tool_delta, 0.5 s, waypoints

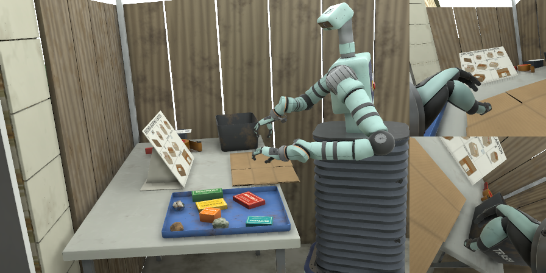R 256 567 2106, -9 97 21, -97 -13 20, 39, tips 13 13 104, 18 64 105, 4 66 105. L 193 560 1703, -37 65 67, 88 47 4, 42, tips 13 -13 105, 18 -70 106, 4 -64 105. Base. Camera 660, -2 25 97, 100 8 0

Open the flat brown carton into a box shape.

R496495521508514488484t500507500i500491500m500491500 L463545459520518438485t500493500i500509500m500509500 B500500500
